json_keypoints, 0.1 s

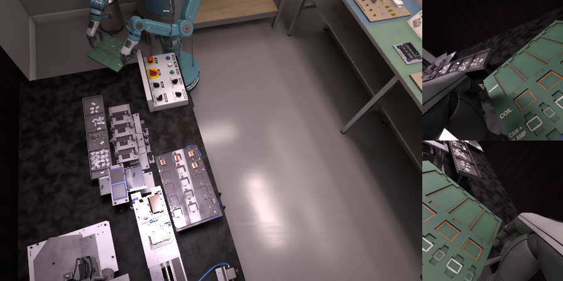R 503 -256 358, 1 7 -100, 96 -29 -1, 36, tips 9 12 124, 13 83 125, 6 43 73. L 561 -37 357, -2 -7 -100, -97 23 1, 34, tips 10 -14 124, 13 -82 125, 6 -44 73. Base. Camera 1560 663 1634, -44 -7 -89, -27 96 6
{"right": {"points": [501.7, -264.2, 477.8, 475.7, -248.1, 358.4, 529.5, -264.4, 357.7], "thumb": [9.0, 11.9, 123.7], "index": [12.9, 82.9, 124.8], "middle": [6.1, 43.4, 73.2]}, "left": {"points": [563.9, -29.0, 477.1, 534.7, -30.6, 357.6, 587.4, -43.1, 357.2], "thumb": [9.9, -13.9, 123.8], "index": [12.8, -82.3, 125.1], "middle": [6.1, -43.8, 73.2]}, "base": [0.0, 0.0, 0.000]}

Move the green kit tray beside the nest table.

{"right": {"points": [502.3, -259.5, 479.6, 476.2, -242.3, 360.3, 531.3, -258.5, 359.7], "thumb": [15.5, 10.8, 124.7], "index": [15.2, 83.4, 125.1], "middle": [6.1, 43.4, 72.9]}, "left": {"points": [561.1, -34.9, 479.5, 530.1, -37.0, 360.0, 586.0, -51.2, 359.7], "thumb": [15.1, -11.6, 124.7], "index": [14.9, -83.4, 125.3], "middle": [6.1, -43.8, 72.9]}, "base": [-25.6, 41.0, -0.027]}
